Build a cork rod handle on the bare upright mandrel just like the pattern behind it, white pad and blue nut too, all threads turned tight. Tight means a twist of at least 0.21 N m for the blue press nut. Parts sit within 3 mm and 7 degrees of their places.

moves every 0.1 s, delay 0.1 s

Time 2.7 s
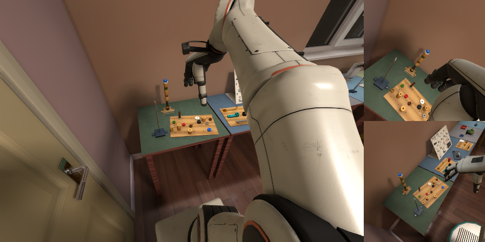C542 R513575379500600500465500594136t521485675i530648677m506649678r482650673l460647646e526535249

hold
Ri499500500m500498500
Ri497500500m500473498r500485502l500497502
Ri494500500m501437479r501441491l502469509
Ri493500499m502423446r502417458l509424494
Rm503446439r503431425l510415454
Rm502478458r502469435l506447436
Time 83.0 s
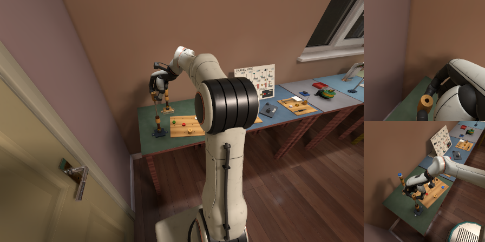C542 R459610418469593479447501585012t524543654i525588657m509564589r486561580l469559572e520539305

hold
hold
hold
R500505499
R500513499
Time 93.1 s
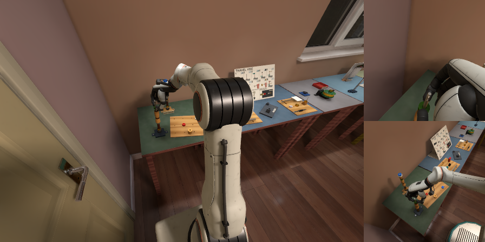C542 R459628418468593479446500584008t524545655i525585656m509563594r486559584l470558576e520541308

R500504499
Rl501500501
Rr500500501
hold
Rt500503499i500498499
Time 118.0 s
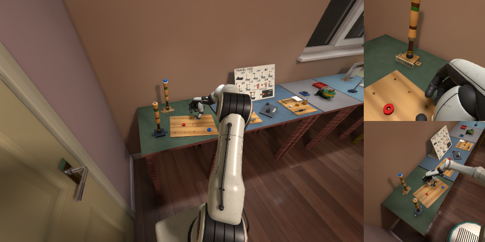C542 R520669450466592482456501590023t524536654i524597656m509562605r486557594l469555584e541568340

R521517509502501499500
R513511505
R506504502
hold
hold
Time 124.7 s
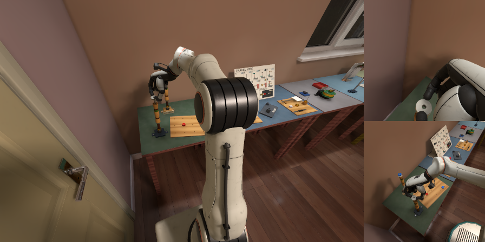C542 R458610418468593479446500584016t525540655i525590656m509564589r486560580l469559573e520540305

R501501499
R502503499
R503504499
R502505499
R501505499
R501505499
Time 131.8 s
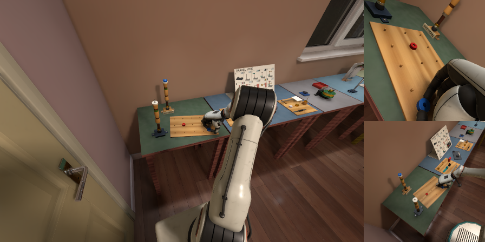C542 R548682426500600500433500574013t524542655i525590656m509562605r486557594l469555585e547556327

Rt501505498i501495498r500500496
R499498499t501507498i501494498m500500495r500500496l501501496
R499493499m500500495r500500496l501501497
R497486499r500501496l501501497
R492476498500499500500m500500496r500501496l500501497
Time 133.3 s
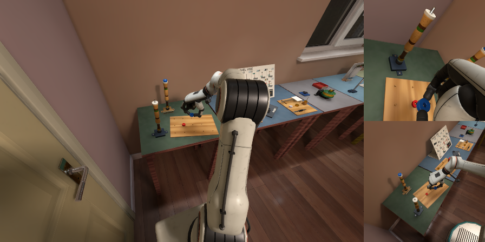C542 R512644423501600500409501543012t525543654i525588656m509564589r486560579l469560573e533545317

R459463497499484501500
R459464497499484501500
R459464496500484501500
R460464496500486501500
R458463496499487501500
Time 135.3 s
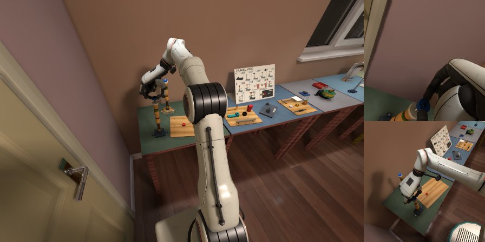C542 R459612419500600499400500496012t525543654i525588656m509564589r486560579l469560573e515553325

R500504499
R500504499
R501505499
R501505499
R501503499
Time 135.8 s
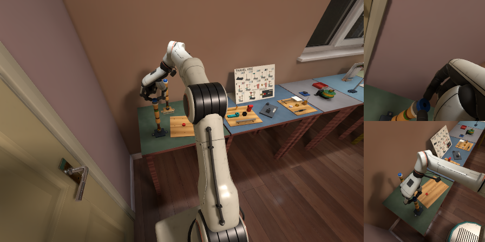C542 R459615419500600499400500495012t525543654i525588656m509564589r486560579l469560573e515552325

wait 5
R501499500
hold
hold
R501500499t500504499i500496499
Rt500501500i500499500
R501501500t500499500i500501500
R502501500t500498500i500501500
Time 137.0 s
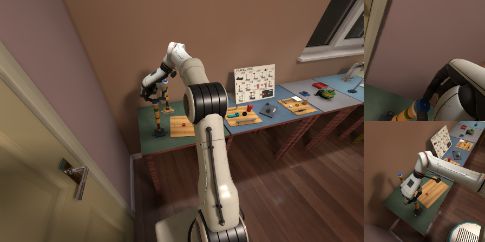C542 R459616419500600500400500496012t525543654i525588657m509564589r486560579l469560573e515552325

R506500498t500498500i500502500
R510498497500500501500t500497500i500502500
R510498502i500502499
R509499509
R510500513
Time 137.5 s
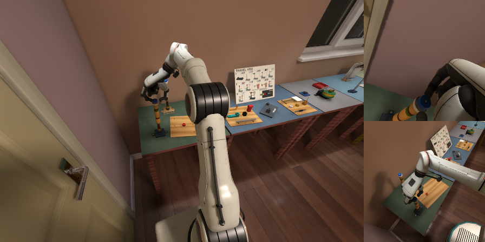C542 R462616420499600499400499495020t525539654i524597658m509564589r486560579l469560573e516552325

R509500511i501495498
R491499503i501494498
R472498495i501494498
R477498489i500498499m500499502r500499501l500499501
R495499487i500502501m500499508r501500505l500497504
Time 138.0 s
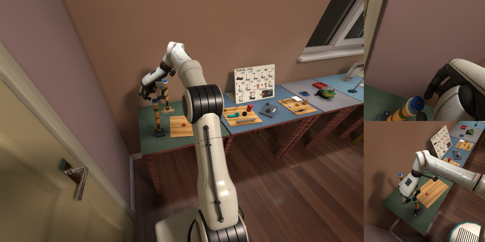C542 R456616422500600499400500495019t524537655i525592655m509564589r486560579l469560573e514556329

R501498484r501499505
R498498483t502503499m500499506r500500504l501498503
R493498484t503505499r499499503l501500502
R493499487t503507499l501500502
R510499494t502508498r500499502
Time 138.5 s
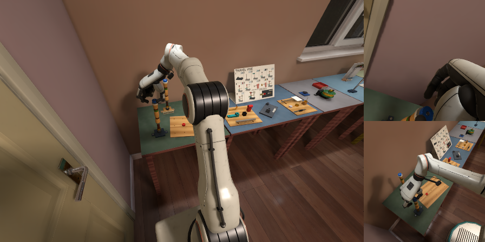C542 R455616415499600500400499496023t525533656i525594656m509562598r486559586l469557577e514550322

R528499503t500508498i499500500
R523499509t499503499m500500501l501500501
R506500512t499499500m500500504r500500503l500500502
R501500515t499497501l500500502
R504500515r500499503l500500502
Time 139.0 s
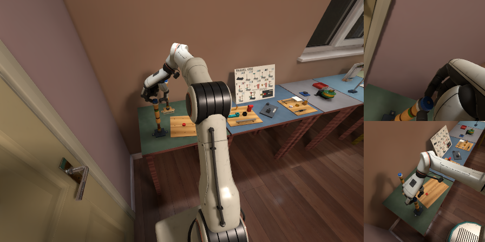C542 R462616419499600499400499495017t525541654i524597657m509562600r486558589l469557580e516551324

R509499512i500496499
R509499509i501495498l501499501
R491499503
R472499496i501494498
R476498490i500498500m500500501
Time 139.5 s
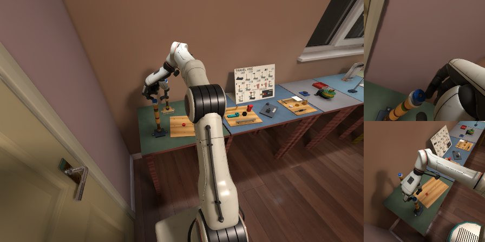C542 R460616423499600499400499496017t525539655i524593656m509562602r486557591l470556582e515556329

R495499487i500501501m500500502r500500501l500500502
R501499484
R498499483t503503499i500502500
R493498484t503505499
R493499487t503507498
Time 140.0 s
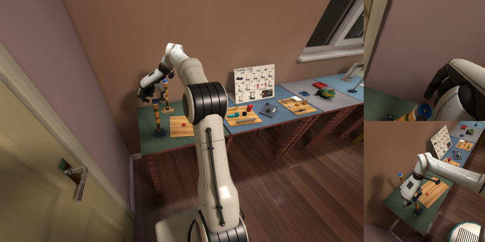C542 R456616417499600499400499495023t523534656i524594656m509562603r486557592l469556584e514551324

R510499494t502509498
R528499502t501509498
R523499509t500503499r500500501
R506500512t499498500m500500501
R501501515t498497501
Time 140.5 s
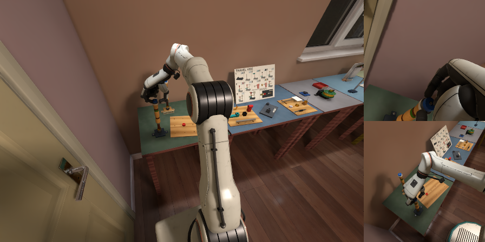C542 R462616417498600500400498495016t526542654i524597657m509562604r486557592l469556584e517549322

R504500514i500496500
R509499513
R509499510t500499500i500495499
R491499503i500494498
R472499496i501494498
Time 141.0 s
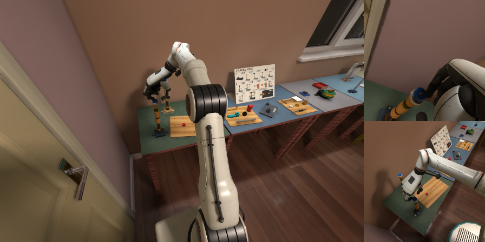C542 R463616424499600499400499496019t524539655i524596657m509562604r486557593l469556584e516555329

R476499490i500498499
R494499487i500501500m500500501r500500501l501500501
R501498484
R498499483t503503499
R493499484t503505499i500501500
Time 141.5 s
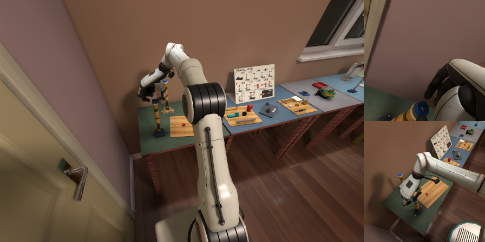C542 R456616418499600500400499495022t522534655i524594656m509562605r486557594l470556585e514553325

R493499487t503507499
R510499494t502509498
R528499502t501509498
R523500509t500504499
R506500512t499499500
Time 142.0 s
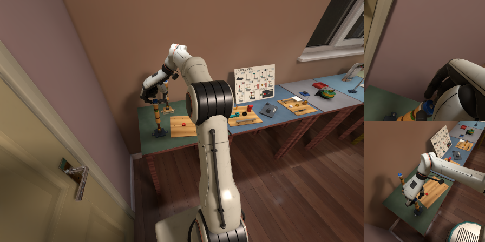C542 R462616416499600500400499496016t526542654i524596657m509562605r486557594l470556585e516549321

R501500515t498497501
R504500514i500497500
R510499513i500496499
R509499510t500499500i500495499
R491500503i501494498
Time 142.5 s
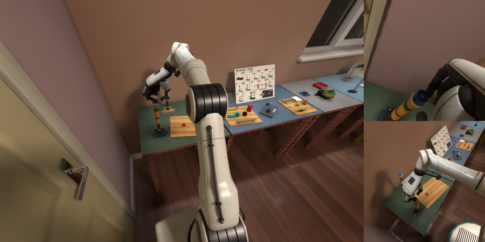C542 R464616423499600499400499495019t524539655i523598658m509562605r486557594l470556585e516554328

R472499496i501494498
R477498490i500498499
R495499487i500501500
R501499484
R498499483
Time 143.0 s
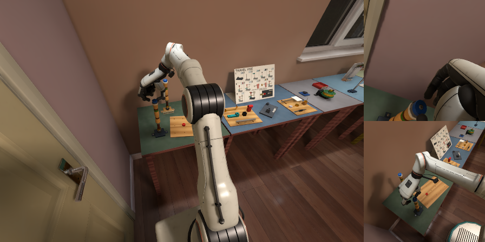C542 R457617420500600499400500495020t522536655i524593656m509562605r486557594l470556585e514554327

R493499484t503504499i500501501
R493499487t503506499
R510499494t502509498
R528499502
R523499509t499503499
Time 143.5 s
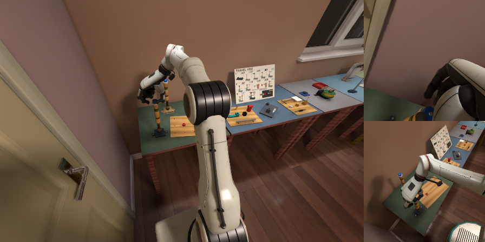C542 R459616415499600500400499495017t526540654i524594657m509562605r486557594l470556585e515549321

R506500512t499499500
R501501515t499497501
R504500514i499496499
R509499513i499496498
R512499510i500495498
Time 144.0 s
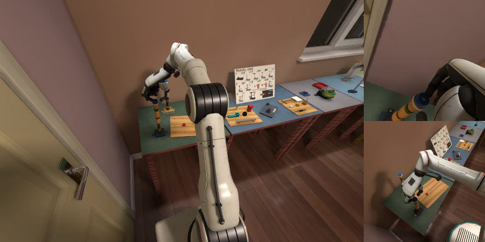C542 R462617422499600499400499495019t525539655i523598658m509562605r486557594l470556585e516553327

R510500505i501494498
R505499501i501494498
Ri501494498
Ri501494498
R498499498
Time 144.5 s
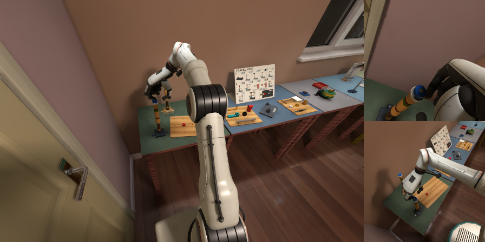C542 R465617424499600499400499496019t525538655i524595657m509562605r486557594l470556585e517556329

R482499496
R468498493i500496498
R476498488i500499499
R494499486i499503501
R501499484
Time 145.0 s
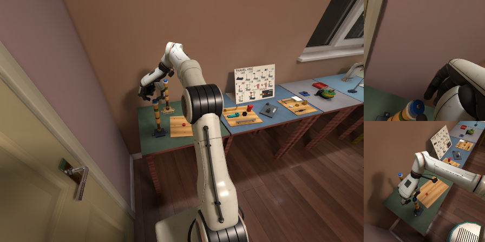C542 R456617421500600499400500495019t522536655i525591655m509562605r486557594l470556585e514555328

R498499483t502504499i499503501
R493499484t503505498
R493499487t503507498
R510499495t502509497
R528499503t500508498
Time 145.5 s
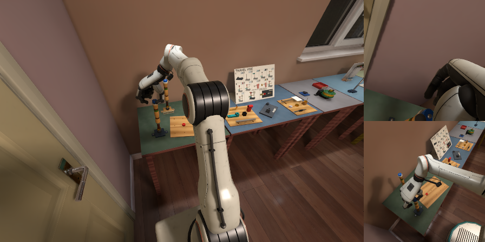C542 R455617414499600499400499495020t525537655i524594656m509562605r486557594l470556585e514550322

R523499509t499503499
R505499511t499498501
R501500515t499497501
R504500515t499497501i500496499
R510500513i501496499
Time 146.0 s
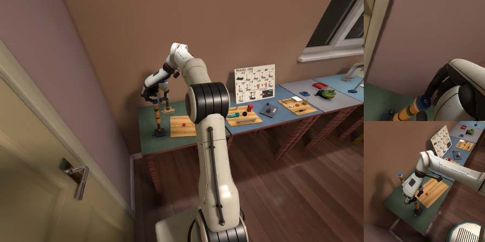C542 R462616420499600499400499495019t525540654i524598657m509562605r486557594l470556585e516552325

R509500509i501495499
R491499503i501494498
R472499496i501494498
R476498490
R494499487i500501501
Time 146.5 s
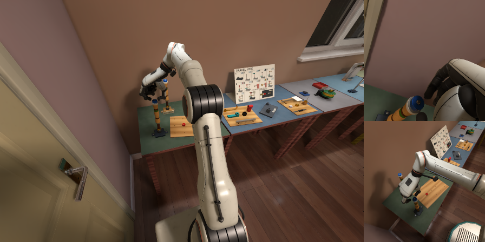C542 R456617422499600499400499495018t524538655i525592655m509562605r486557594l470556585e514556329

R501498484
R498499483i500502501
R493499484t503504499
R493499487t504507499
R510499494t503509498
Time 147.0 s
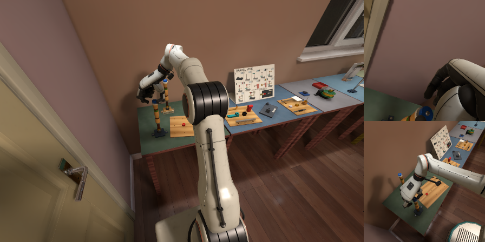C542 R455617415499600500400499496023t524533656i525594657m509562605r486557594l470556585e514550323

R528499503t501508498
R523500509t499503499
R506500512t498498500
R501500515i499497499
R504500515
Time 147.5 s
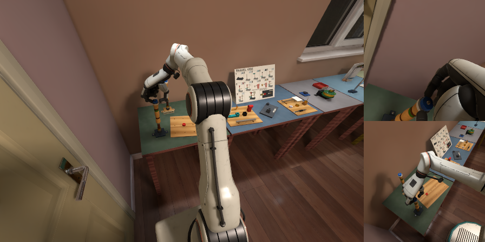C542 R462617419499600499400499495018t525541654i524597657m509562605r486557594l470556585e516551324

R510499513i500496498
R509499510
R491499503i501494498
R472499496i501494498
R476498490i500498500
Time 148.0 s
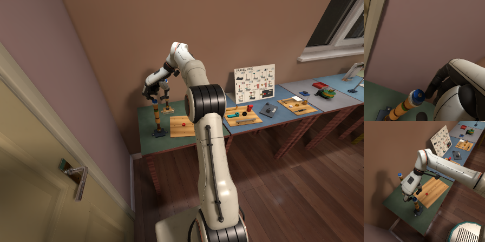C542 R460617423499600499400499496017t524539654i524593656m509562605r486557594l470556585e515556329

R494499487i500501501
R501499484
R498499483t503503500
R493499484i500501500
R493499487t504506499
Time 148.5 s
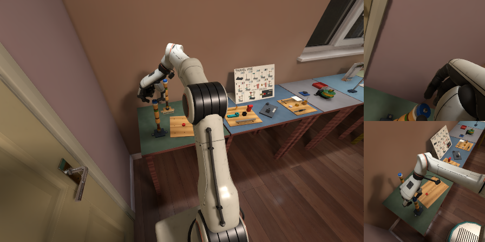C542 R456616417499600500400499495023t523534656i524594656m509562605r486557594l470556585e514551324

R510500494t503509498
R527500502t501509498
R523500508t500504499
R507500512t498499500
R501500515t498497500
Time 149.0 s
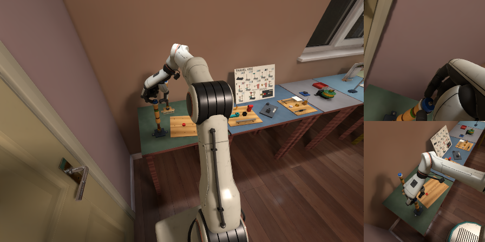C542 R462616417498600499400498495016t526542654i524597657m509562605r486557594l470556585e517550322

R504500515i500496499
R509500513
R509499510i500494498
R491499503
R472499495i500494498
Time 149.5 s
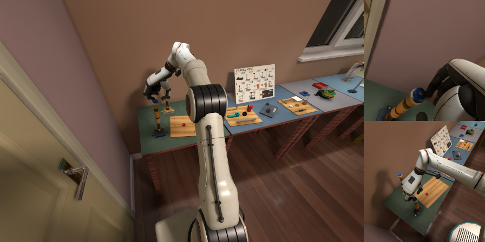C542 R463617424499600499400499496019t524539654i524595657m509562605r486557594l470556585e516555329

R477499489i500498500
R495499487i500501501
R501498485t502502500i500502501
R498498484
R493499484t503504500
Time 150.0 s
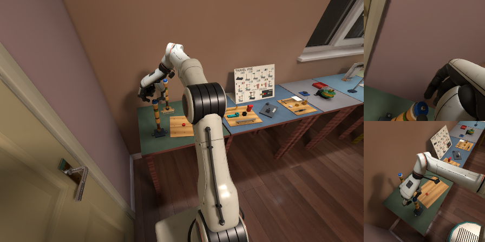C542 R457616418499600500400499495021t522535655i524593656m509562605r486557594l470556585e514553325

R493500487t503506499
R510500494t503508499
R527500502t501509498
R523500509t500503499
R506500512t499499500
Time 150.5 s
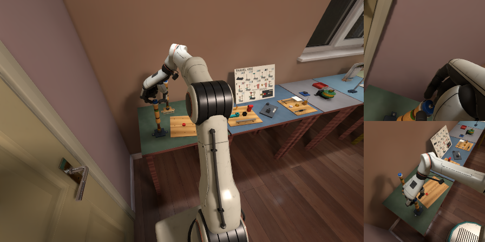C542 R462616416499600500400499496016t526541654i524596657m509562605r486557594l470556585e516549321

R501500514t499497500
R505500515
R510500513t499499500i500496498
R509500510i500495498
R491499503i500493498
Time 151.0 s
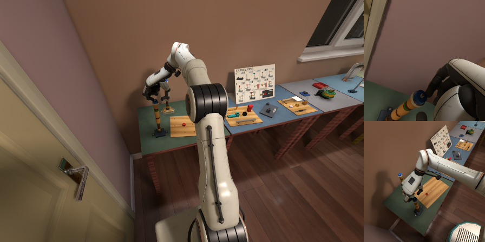C542 R463617423499600499400499495020t524539654i523598657m509562605r486557594l470556585e516554328

R472499496
R476499490
R494499487i500501500
R501498484i500502501
R498498483
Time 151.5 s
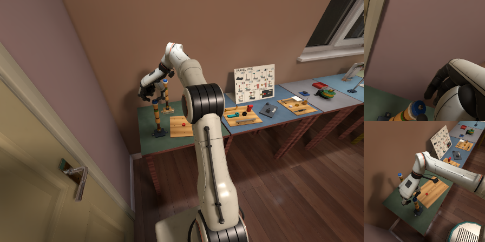C542 R457617420500600499400500495020t522536655i524593656m509562605r486557594l470556585e514554327

R493499484t503504499
R492499486t504506499
R503496490t503509499
R515491495t502510498
R521480507t500503499
